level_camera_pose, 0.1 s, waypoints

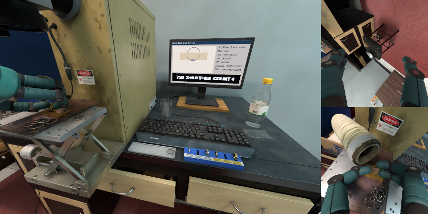R -244 104 264, 13 57 81, 95 -30 6, 12, tips 0 -16 130, 12 12 129, -12 16 131. L -258 443 -285, -40 57 72, -26 68 -68, 126, tips 0 75 145, 12 -74 147, -12 -74 147. Base. Head -34 23. Camera 1056, 0 39 92, 100 0 0
R439526316513557581595470506012t500500500i500500500m500500500 L436611179460557572474568432126t500500500i500500500m500500500 B500500500 E500500

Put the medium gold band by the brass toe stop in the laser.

R439527317514557581595470505000t500503498m500495497 L436611179460557572473568432126 E500497
